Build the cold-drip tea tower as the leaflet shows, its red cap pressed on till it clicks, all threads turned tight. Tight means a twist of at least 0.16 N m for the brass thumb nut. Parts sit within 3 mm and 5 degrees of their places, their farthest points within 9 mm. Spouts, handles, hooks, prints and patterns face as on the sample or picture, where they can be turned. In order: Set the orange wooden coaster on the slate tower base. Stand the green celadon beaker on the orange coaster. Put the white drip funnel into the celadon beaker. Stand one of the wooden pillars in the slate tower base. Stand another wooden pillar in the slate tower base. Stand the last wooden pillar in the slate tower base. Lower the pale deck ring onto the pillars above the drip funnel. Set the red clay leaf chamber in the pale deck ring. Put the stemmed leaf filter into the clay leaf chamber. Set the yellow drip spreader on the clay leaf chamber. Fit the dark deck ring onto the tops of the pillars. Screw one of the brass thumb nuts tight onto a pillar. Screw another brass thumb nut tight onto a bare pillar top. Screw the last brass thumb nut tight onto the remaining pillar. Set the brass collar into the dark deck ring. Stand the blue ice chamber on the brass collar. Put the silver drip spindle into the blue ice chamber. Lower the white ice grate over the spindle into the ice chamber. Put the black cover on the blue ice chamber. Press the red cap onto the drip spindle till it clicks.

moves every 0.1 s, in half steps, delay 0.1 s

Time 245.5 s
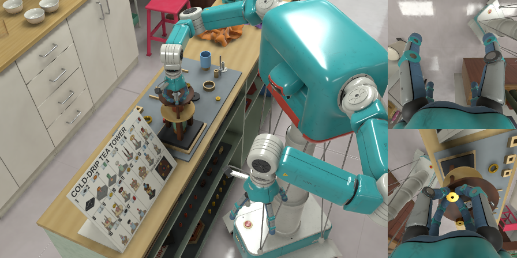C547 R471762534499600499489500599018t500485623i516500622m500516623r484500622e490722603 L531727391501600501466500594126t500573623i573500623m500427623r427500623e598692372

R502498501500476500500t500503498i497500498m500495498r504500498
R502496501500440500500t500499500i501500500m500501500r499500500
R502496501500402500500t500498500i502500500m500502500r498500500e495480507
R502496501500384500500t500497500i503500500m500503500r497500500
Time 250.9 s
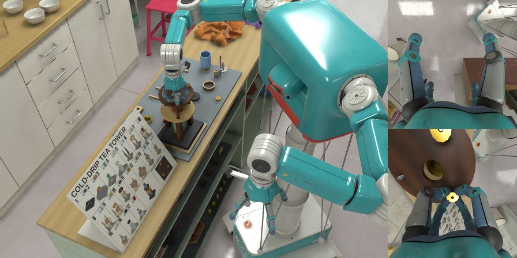C547 R471762534499600499508499400016t500486622i515500621m500515622r485500621e488711605 L531727391501600501466500594126t500573623i573500623m500427623r427500623e598692372

R502496501500622500500e502506501
R502496501499622502500
R500496500499622502500
R502496501498620499500
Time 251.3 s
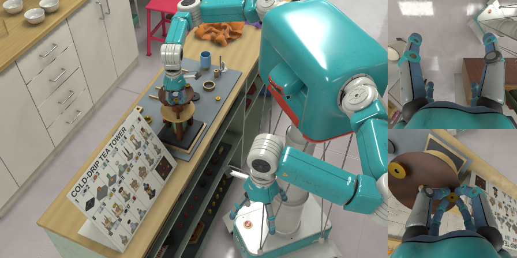C547 R471762534499600499427498431016t500486622i515500621m500515622r485500621e488713605 L531727391501600501466500594126t500573623i573500623m500427623r427500623e598692372

R502496501498620499500
R502496501500620500500
R502496501500622500500
R502496501500622500500e502510496
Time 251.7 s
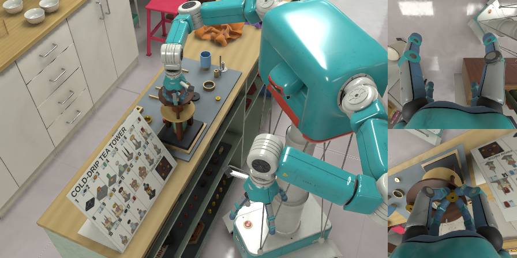C547 R471762534499600499401499513016t500486622i515500621m500515622r485500621e489716605 L531727391501600501466500594126t500573623i573500623m500427623r427500623e598692372

R503496499500622500500
R502496501500620500500
R502496501500622500500
R502496501500596500500
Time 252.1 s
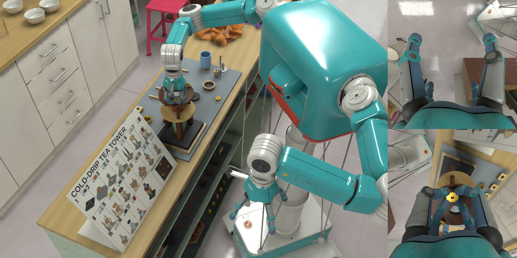C547 R471762534499600499447500585016t500486622i515500621m500515622r485500621e490719604 L531727391501600501466500594126t500573623i573500623m500427623r427500623e598692372

R502496501500548500500
hold
hold
R502496501500492500500t500516490i477500486m500476485r523500486
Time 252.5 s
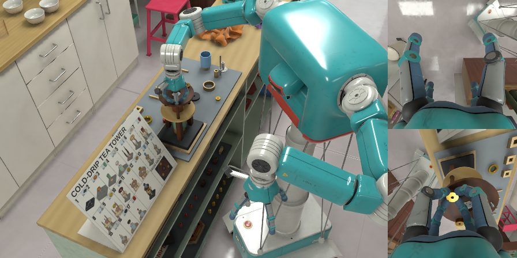C547 R471762534499600499488500599016t500486622i515500621m500515622r485500621e490722603 L531727391501600501466500594126t500573623i573500623m500427623r427500623e598692372

R502496501500476500500t500506497i492500496m500491496r509500496
R502496501500440500500t500499500i501500500m500501500r499500500
R502496501499404502500t500498500i502500500m500502500r498500500
R502496501499384502500t500497500i503500500m500503500r497500500e495478507
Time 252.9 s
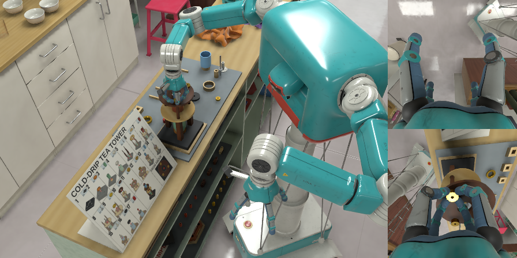C547 R471762534499600500467500594019t500484622i516500622m500516623r484500622e490721603 L531727391501600501466500594126t500573623i573500623m500427623r427500623e598692372

R502496501500380500500
R502496501500380500500t500498500
R502498501500380500500i501500500m500502500
R500496500500380500500t500498500i502500500m500502500r498500500
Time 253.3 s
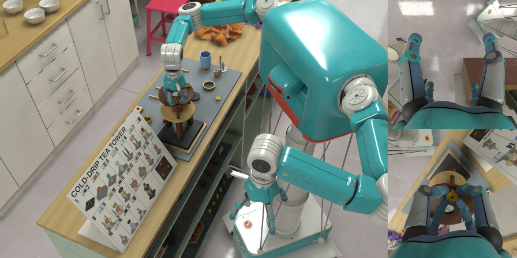C547 R471762534499600499407499537024t500481622i519500622m500519623r481500622e489717605 L531727391501600501466500594126t500573623i573500623m500427623r427500623e598692372

R502496501500382500500t500497501i503500501m500503501r497500501
R502498501500382500500i503500501
R502498501500380500500
R502498501499380502500m500501500
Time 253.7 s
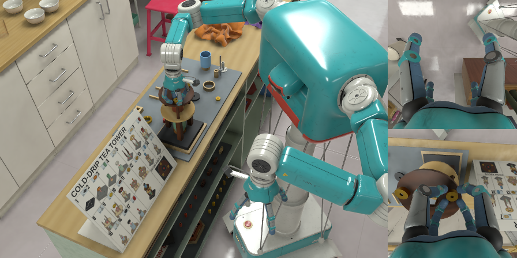C547 R471762534499600499412498453030t500479623i521500623m500522623r479500623e488714605 L531727391501600501466500594126t500573623i573500623m500427623r427500623e598692372

R502496501499380502500t500499500i501500500r499500500
R502498501502380501500e496484498
R500498500502380501500
R500496500500380500500
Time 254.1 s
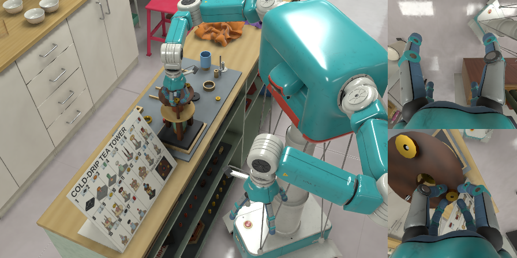C547 R471762534499600499481498402031t500478623i522500623m500522623r478500623e488711605 L531727391501600501466500594126t500573623i573500623m500427623r427500623e598692372

R502496501500380500500
R502496501500380500500
R502498501500380500500
R502498501499380502500
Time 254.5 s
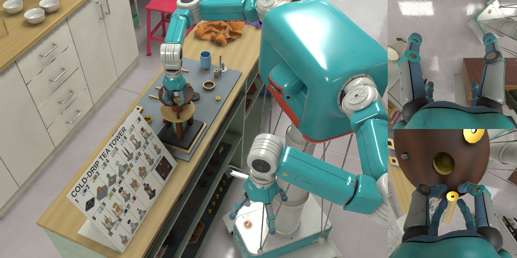C547 R471762534500600499563499423032t500477623i522500623m500522623r478500623e488709605 L531727391501600501466500594126t500573623i573500623m500427623r427500623e598692372

R502498501499380502500
R502496501500380500500
R502496501502382501500
R502498501499382502500e498486499
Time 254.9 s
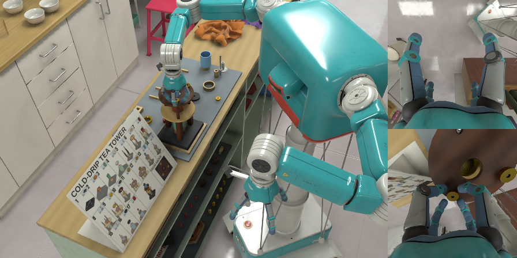C547 R471762534500600499600500500032t500477623i522500623m500522623r478500623e487708605 L531727391501600501466500594126t500573623i573500623m500427623r427500623e598692372

R502498501500380500500
R502498501500380500500
R502496501500388500500
R502496501500430500500
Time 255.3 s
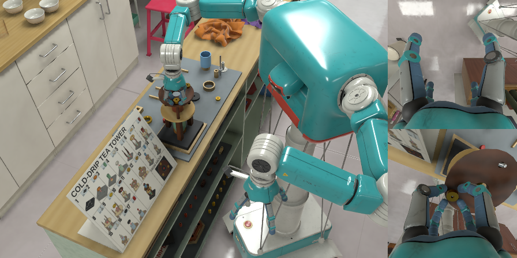C547 R471762534500600499556501583032t500477623i522500623m500522623r478500623e487705605 L531727391501600501466500594126t500573623i573500623m500427623r427500623e598692372

R502498501500472500500
R502498501
hold
Rt500504500i497500500m500496500r504500500
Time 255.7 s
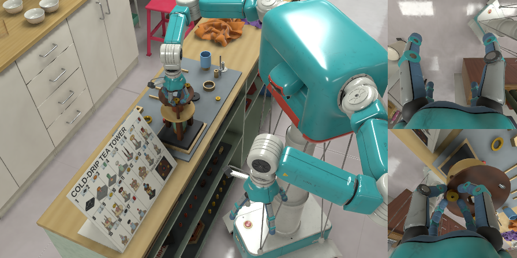C547 R471762534500600499537501593032t500477623i522500623m500522623r478500623e487705605 L531727391501600501466500594126t500573623i573500623m500427623r427500623e598692372

Ri496500500m500495500
Rt500505500i496500500m500495500r504500500
Rt500505500i496500500m500495500r505500500
Rt500504500i496500500m500496500
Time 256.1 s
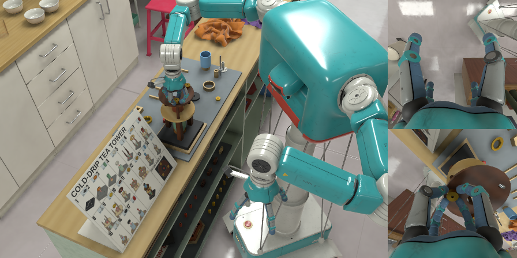C547 R471762534500600499537501593023t500482623i519500623m500518623r481500623e487705605 L531727391501600501466500594126t500573623i573500623m500427623r427500623e598692372

Rt500502499i497500499m500496498r503500499
Rt500509494i486500492m500484491r514500492
Rt500517489i476500484m500474483r524500484
R500498500499508502500t500515491i479500487m500477486r522500487
R500496500499550502500t500514493i481500489m500478487r520500488
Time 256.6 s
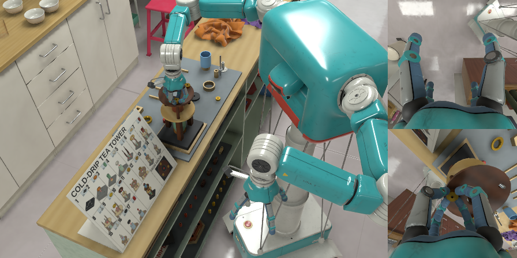C547 R471762534500600499537501593017t500485622i515500621m500515622r485500622e487705605 L531727391501600501466500594126t500573623i573500623m500427623r427500623e598692372

R502496501500594500500t500515491i479500487m500476485r522500486
R502496501500616500500t500516491i478500487r523500486
R502496501500620500500
R502496501500620500500t500517490i476500485m500474483r524500484e500502500
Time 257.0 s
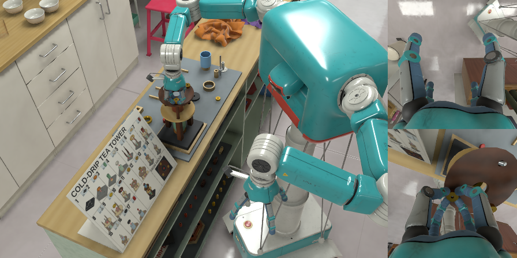C547 R471762534499600499587501549017t500485622i515500621m500515622r485500622e487707605 L531727391501600501466500594126t500573623i573500623m500427623r427500623e598692372

R502496501500622500500t500516491i478500487m500476485r522500486
R502496501500622500500
R503496499500622500500
R503496499500622500500t500518489i475500484m500473482r525500483
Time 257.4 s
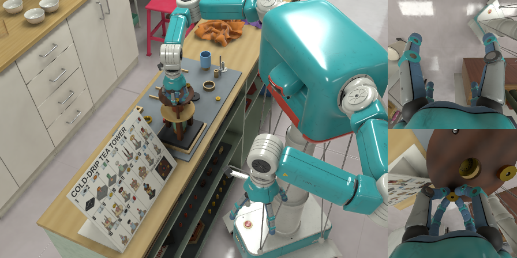C547 R471762534500600499596500473017t500485622i515500621m500515622r485500622e487708605 L531727391501600501466500594126t500573623i573500623m500427623r427500623e598692372

R502496501500622500500t500515491i478500487m500476485r522500486
R502496501498620499500
R502496501500620500500
R503496499500622500500e500504496
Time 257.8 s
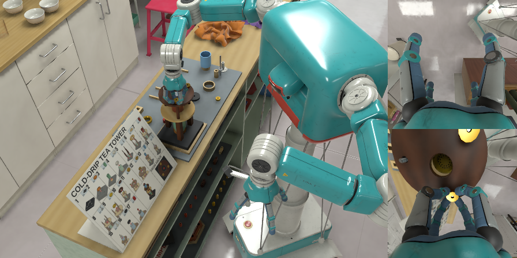C547 R471762534500600498540499408017t500485622i515500621m500515622r485500621e488710606 L531727391501600501466500594126t500573623i573500623m500427623r427500623e598692372

R501496498500622500500
R502496501500622500500
R502496501500622500500
R502496501500622500500
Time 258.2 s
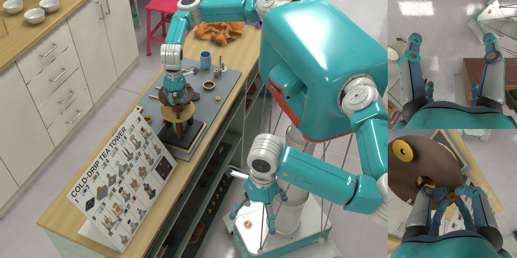C547 R471762534499600499454499411017t500485622i515500621m500515622r485500621e488712605 L531727391501600501466500594126t500573623i573500623m500427623r427500623e598692372

R502496501500620500500
R502496501500620500500r522500487
R502496501500622500500
R502496501500622500500e503512499
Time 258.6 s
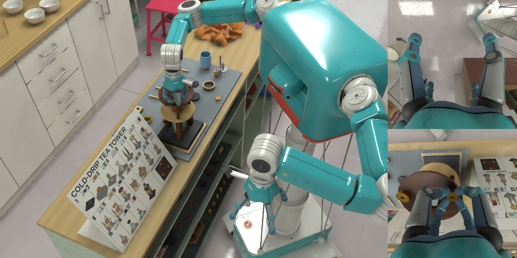C547 R471762534499600499402499480017t500485622i515500621m500515622r485500622e489715605 L531727391501600501466500594126t500573623i573500623m500427623r427500623e598692372

R502496501500622500500
R502496501500622500500
R502496501500622500500
R502498501500622500500t500517490i477500486m500475484r524500485e503514497
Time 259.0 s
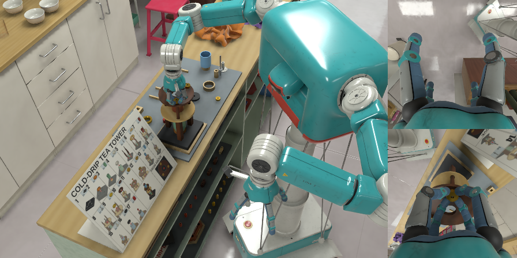C547 R471762534499600499423500564017t500485622i515500621m500515622r485500622e489718604 L531727391501600501466500594126t500573623i573500623m500427623r427500623e598692372

R502498501500612500500t500519488i474500483m500472480r527500482
R502496501500574500500t500521486i471500480m500469477r529500479
Rt500522485i470500478m500468475r530500477
hold
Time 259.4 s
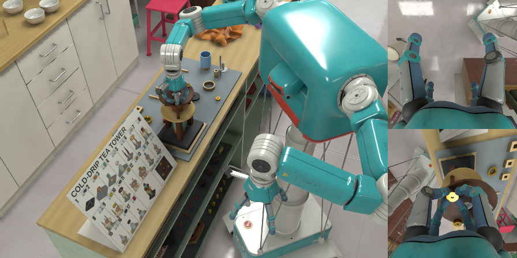C547 R471762534499600499486501599017t500485622i515500621m500515622r485500622e490721603 L531727391501600501466500594126t500573623i573500623m500427623r427500623e598692372

Rm500468476
hold
Rt500522485m500467475r531500477
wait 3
R502494501500496500500t500512494i483500491m500481490r517500491
R502494501500482500500t500500499i499500500m500499500r501500500
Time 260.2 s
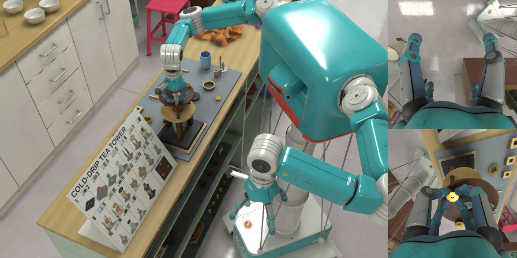C547 R471762534499600499487501599017t500485621i515500621m500515622r485500621e490721603 L531727391501600501466500594126t500573623i573500623m500427623r427500623e598692372

R502494501500448500500t500498500i501500500m500501500r499500500
R502496501499414502500t500498500i502500500m500502500r498500500
R502496501499396502500t500498499i502500499m500502499r498500499
R502496501500392500500
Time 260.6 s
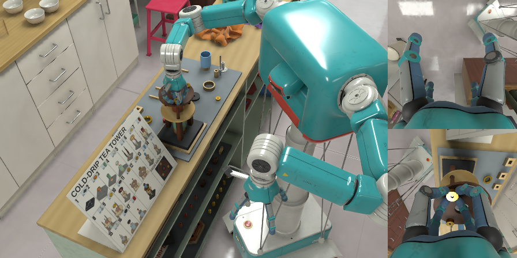C547 R471762534499600499452500588022t500482622i517500622m500517623r482500622e490720604 L531727391501600501466500594126t500573623i573500623m500427623r427500623e598692372

R502496501500392500500t500499500
R502496501500392500500i502500500m500503500r499500500
R502498501500392500500
R502498501500392500500t500498501i502500501m500503501r498500501e496478505
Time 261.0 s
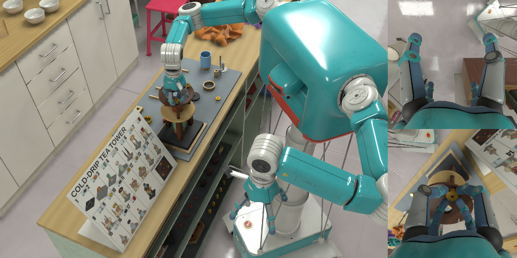C547 R471761534499600499404499528025t500481622i519500621m500519622r481500622e489717604 L531727391501600501466500594126t500573623i573500623m500427623r427500623e598692372

R502498501500392500500i502500501r497500501
R502496501499392502500t500497501i502500501m500502501r497500501
R502496501499392502500i502500501
R502498501500390500500
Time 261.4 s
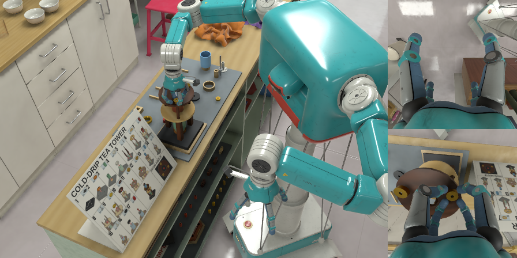C547 R471762534499600498413498451029t500479623i521500622m500521623r479500622e488713605 L531727391501600501466500594126t500573623i573500623m500427623r427500623e598692372

R502498501502390501500
R500496500502392501500
R500496500500392500500
R501498503500400500500
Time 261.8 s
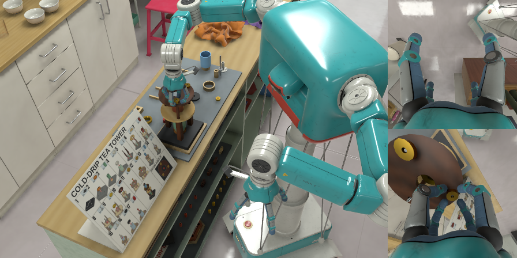C547 R471761534499600499475499403031t500478623i522500623m500522623r478500623e488711605 L531727391501600501466500594126t500573623i573500623m500427623r427500623e598692372

R502498501500436500500
R503496499500476500500
hold
R502498501
